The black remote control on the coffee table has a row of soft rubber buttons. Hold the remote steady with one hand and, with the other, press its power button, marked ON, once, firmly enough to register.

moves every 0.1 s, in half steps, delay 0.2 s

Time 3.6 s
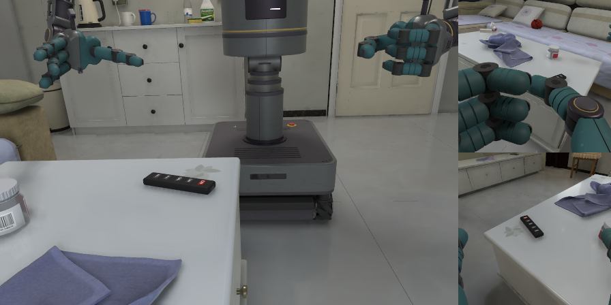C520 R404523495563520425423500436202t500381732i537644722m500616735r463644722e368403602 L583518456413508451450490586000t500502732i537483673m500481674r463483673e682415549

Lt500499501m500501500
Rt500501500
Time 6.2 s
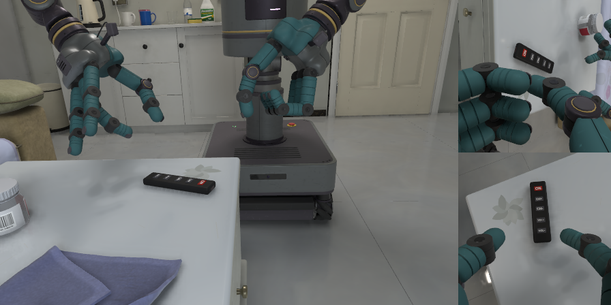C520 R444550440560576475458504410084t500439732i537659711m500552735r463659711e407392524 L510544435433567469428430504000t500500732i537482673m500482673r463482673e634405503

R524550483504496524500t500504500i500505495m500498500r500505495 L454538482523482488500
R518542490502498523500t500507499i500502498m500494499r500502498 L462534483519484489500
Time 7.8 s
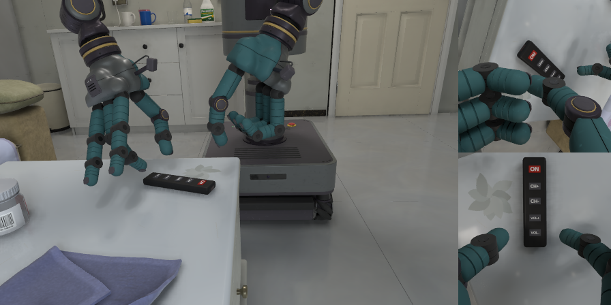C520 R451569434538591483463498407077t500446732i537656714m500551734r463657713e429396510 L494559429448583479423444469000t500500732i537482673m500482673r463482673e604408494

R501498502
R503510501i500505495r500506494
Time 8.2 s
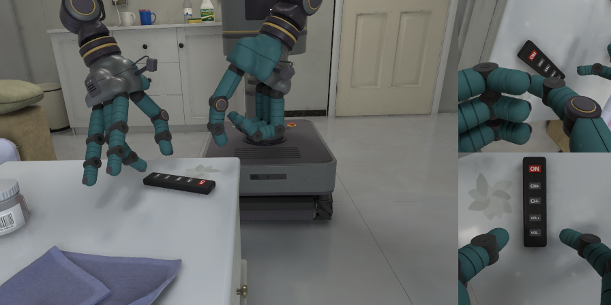C520 R451569434539591483463498407077t500446732i537661710m500551734r463661710e429396510 L494559429448583479423444469000t500500732i537482673m500482673r463482673e604408495

R502532499m500496500
R501526502t500505500m500496500
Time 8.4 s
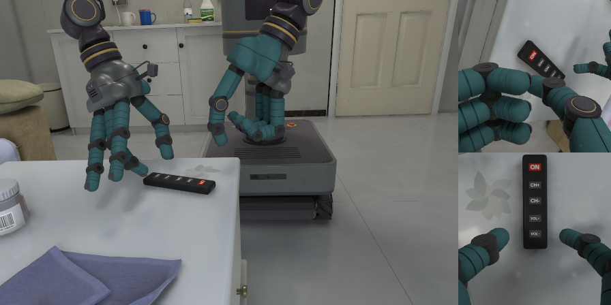C520 R451572433539591483463499407076t500446732i537660710m500551734r463659711e430400510 L495559429448583479423444469000t500500732i537482673m500482673r463482673e604408495

R501520502t500507500m500493500
R501514502t500512500m500489500
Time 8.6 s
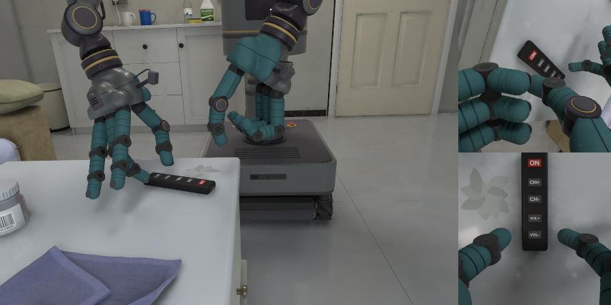C520 R451576433539591484464499407070t500450732i537660711m500548734r463659711e431404510 L494559429448583479423444469000t500500732i537482673m500482673r463482673e604408494

R503510501t500512500m500489500
R500502500t500507500m500495500
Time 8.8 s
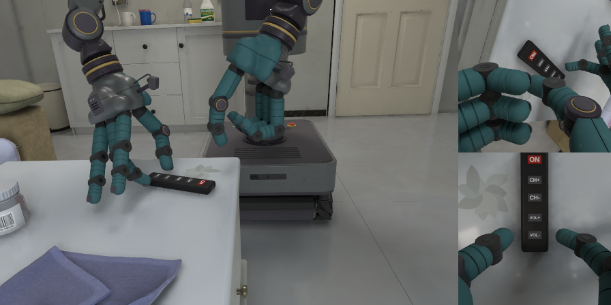C520 R451579433539591484463499407061t500454732i537660711m500543734r463659711e432407510 L494559429448583479423444469000t500500732i537482673m500482673r463482673e604408494

Rt500503499i500503497m500496499r500503497
R501496504500500500500t500502500i500505496m500499500r500505496
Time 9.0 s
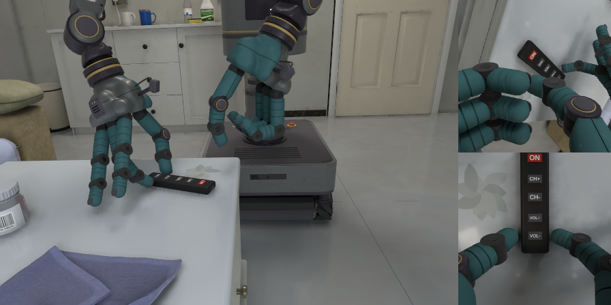C520 R451580433539591483463498407047t500461732i537660711m500536734r463659711e432409511 L495559429448583479423444469000t500500732i537482673m500482673r463482673e604408494

Rt500504500m500496500
Rm500501501
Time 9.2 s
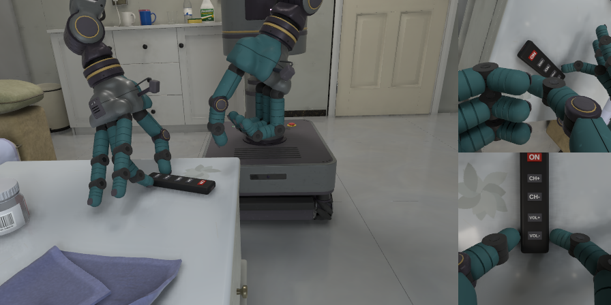C520 R451580433539591483463498407044t500463731i537659711m500535734r463659712e432409511 L494559429448583479423444469000t500500732i537482673m500482673r463482673e604408495

Rt500502499i500500499m500497499r500502498 L499498503
Rt500504498i500493506m500491497r500497503 L492504496
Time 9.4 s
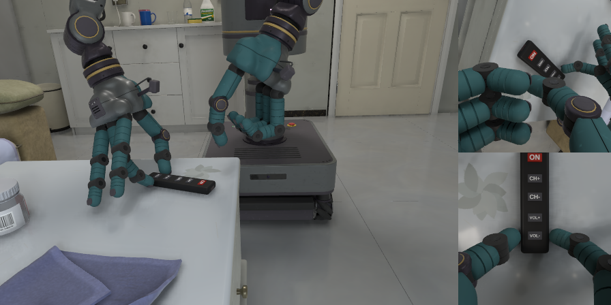C520 R451580433539591483463499407043t500464732i537663708m500535734r463661709e432409511 L495559429448583479423444469000t500500732i537482673m500482673r463482673e604408495

Rt500506498i500490508m500486496r500491507 L483512489
Ri500490508m500488497r500488509 L472524480
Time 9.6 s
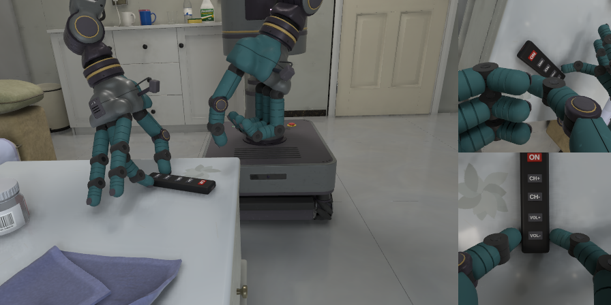C520 R451580433539591483463498407042t500464732i537662708m500535734r463661710e432409511 L494559429448583479423444469000t500500732i537482673m500482673r463482673e604409495

Rt500508498i500490508m500488497r500490508 L466534476
Ri500490507r500489507 L466542476498500501500
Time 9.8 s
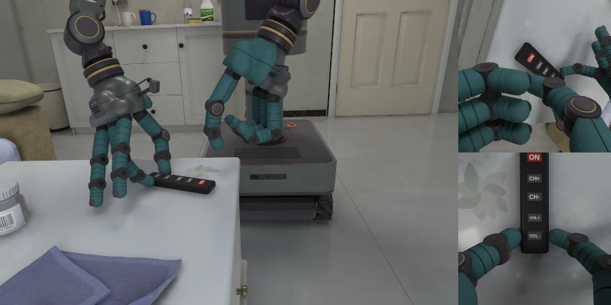C520 R451580433539591483463499407041t500464731i537658712m500533734r463657713e432409511 L492560427448583480423444469000t500500732i537482673m500482673r463482673e603412495

Ri500489507r500489507 L474546480
Ri500489507r500495503 L485542488
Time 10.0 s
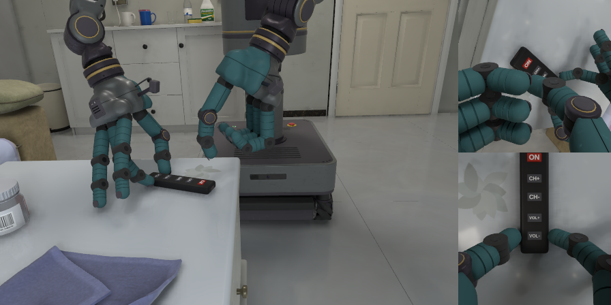C520 R451580433539591483463498407040t500464731i537650718m500533734r463649719e432409511 L487566424448583481422445469000t500500732i537482673m500482673r463482673e599420497

Ri500489506 L494532494
Ri500489506 L499522498
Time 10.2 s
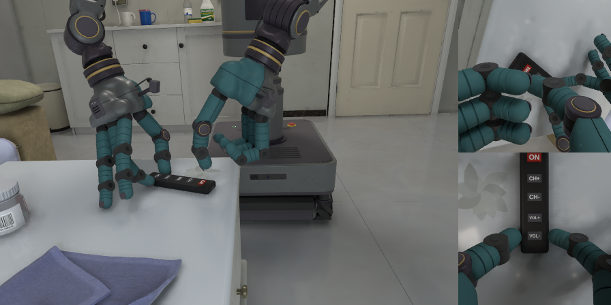C520 R451580433539591483463498407040t500465731i537643723m500533734r463636728e432409511 L485571422448583481422445470000t500500732i537482673m500482673r463482673e595429500

Ri500489505 L503518501498498501500
Ri500490505r500506496 L503514501
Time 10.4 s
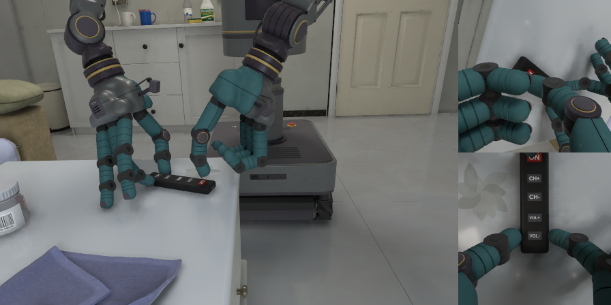C520 R451580433539591483463498407040t500465731i537636727m500533734r463636728e432409511 L484575421448583480422445470000t500500732i537482673m500482673r463482673e592433501

L503510501
L503508501
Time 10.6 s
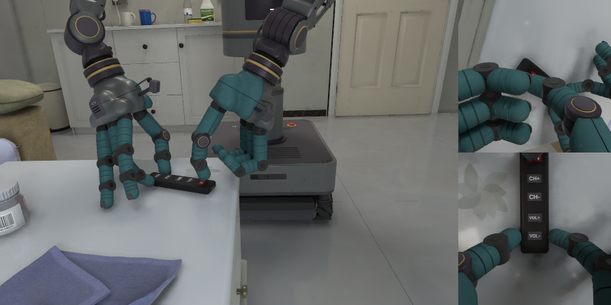C520 R451580433539591483463498407040t500465731i537629730m500533734r463636728e432409511 L484577422448583480423444470000t500500732i537482673m500482674r463482673e591436503

L503506501
L501494502
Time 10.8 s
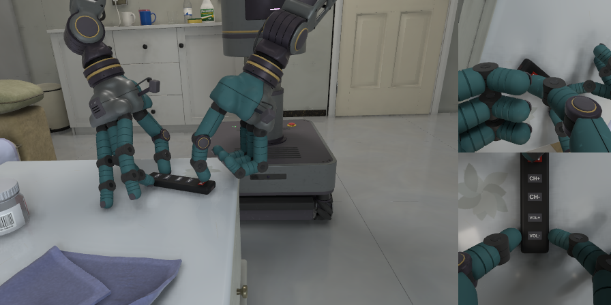C520 R451580433539591483463498407040t500465731i537625732m500533734r463636728e432409511 L484577421448583480423444470000t500500732i537482673m500482674r463482673e591437503

L501480502
L503460501t500498499
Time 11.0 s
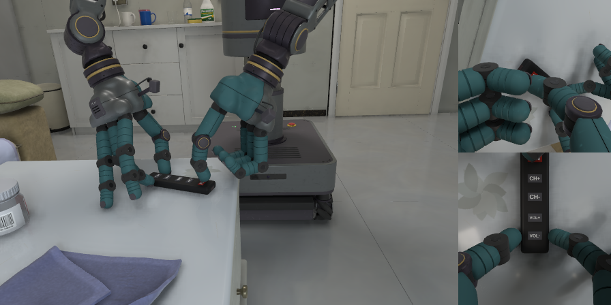C520 R451580433539591483463498407040t500465731i537624732m500533734r463636728e432410511 L484577421448583480423444470000t500501732i537482673m500482674r463482673e591437503

L509448501t500499499
L508462504
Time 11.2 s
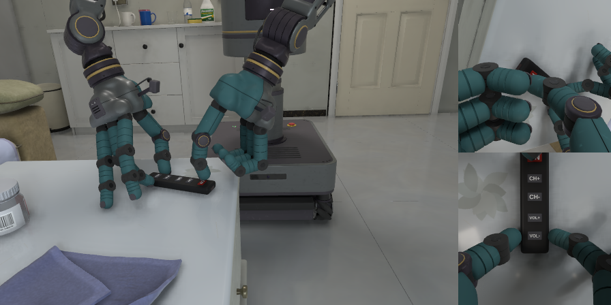C520 R451580433539591483463498407040t500465731i537624732m500533734r463636728e432409511 L484575421448583479423444470000t500500732i537482673m500482674r463482673e592435502

hold
hold
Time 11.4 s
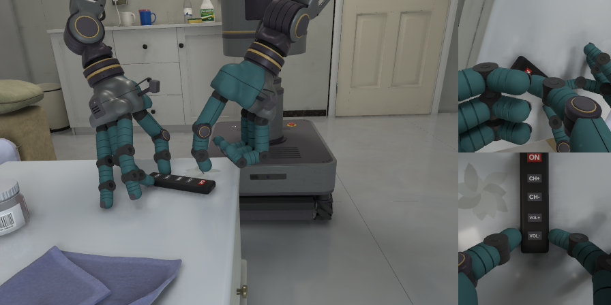C520 R451580433539591483463498407040t500465731i537624732m500533734r463636728e432409511 L485570421448583479423444469000t500500732i537482673m500482673r463482673e594430500

hold
hold
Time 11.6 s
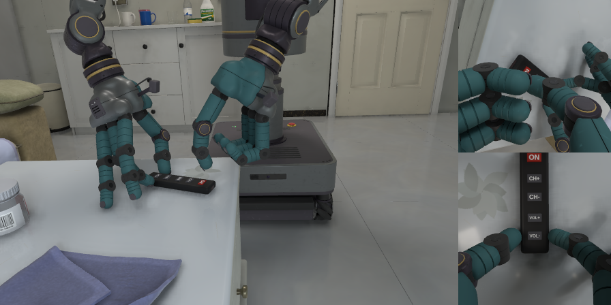C520 R451580433539591483463498407040t500465731i537624732m500533734r463636728e432409511 L485570422448583479423444470000t500499731i537482673m500482674r463482673e595428499

hold
L501494504
hold
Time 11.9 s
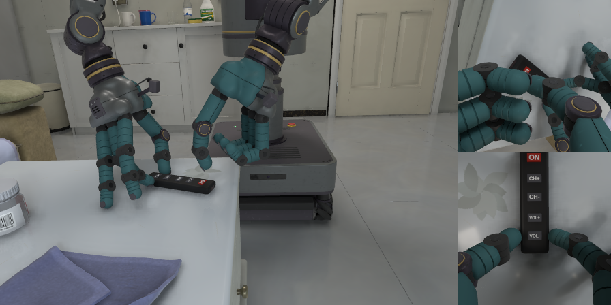C520 R451580433539591483463498407040t500465731i537624732m500533734r463636728e432409511 L485570422448583480423444470000t500499731i537482673m500482674r463482673e595429500

hold
hold
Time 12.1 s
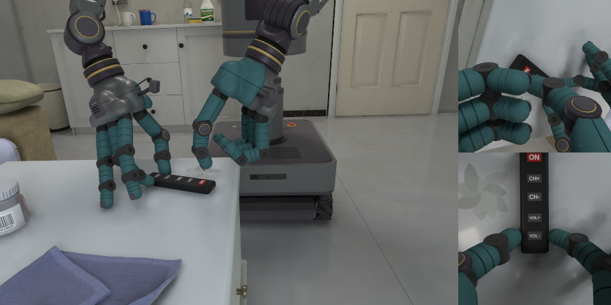C520 R451580433539591483463498407040t500465731i537624732m500533734r463636728e432409511 L485570422448583480423444469000t500499731i537482673m500482674r463482673e595428500

Rt500506498m500491497r500503498 L510480505
Rt500502499m500497499r500502499 L518464509
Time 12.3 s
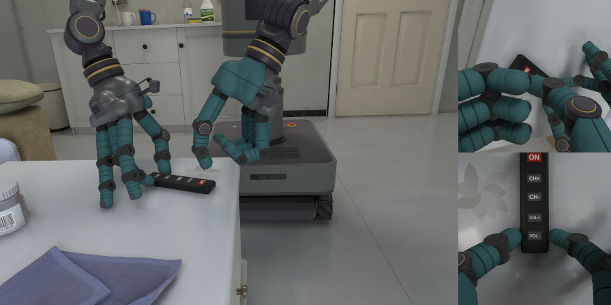C520 R451580433539591483463498407040t500465731i537624732m500533734r463636728e432409511 L485570422448583480423444470000t500499731i537482673m500482674r463482673e595428499

Rt500499500m500501500r500501500 L527442510e531444485
R501492502t500499500m500501500 L531432515
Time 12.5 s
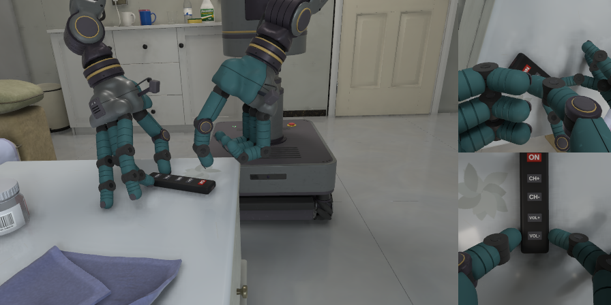C520 R451580433539591483463498407041t500465731i537624732m500534734r463636728e432409511 L487568422448583479423444469000t500499731i537482673m500482674r463482673e596427499

R501478502t500498500m500502500r500498501 L534424513
R499462503t500497500m500502500r500499501 L535426515
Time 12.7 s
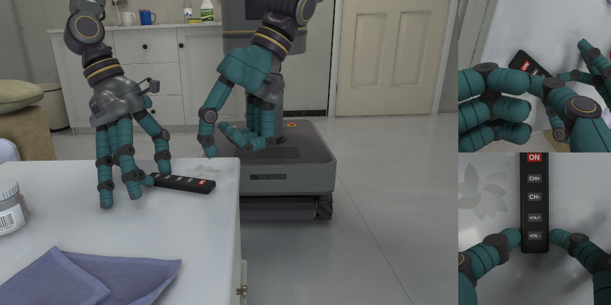C520 R451580433539591483463499407043t500464731i537624732m500535734r463636728e432409511 L490561423448583479423444469000t500499731i537482673m500482674r463482673e600420497

R494438502t500493500i500513493m500506500r500510494 L535424515
R489424506t500488500i500525486m500511500r500516489 L532426514
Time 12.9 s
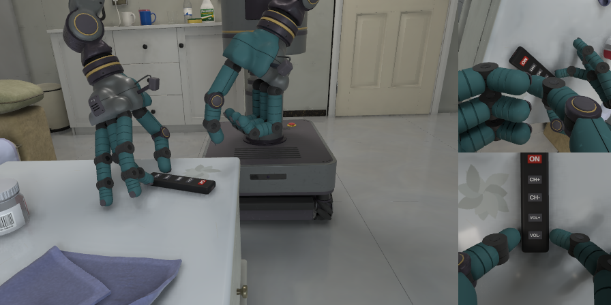C520 R451578433539591483463499407044t500463731i537624732m500536734r463635728e431408511 L493554425448583478423444469000t500499731i537482673m500482674r463482673e604410495

R484418508t500484500i500527484m500515500r500518487 L528436514
R482420510t500483500i500523484m500517500r500517486e491436499 L524446513
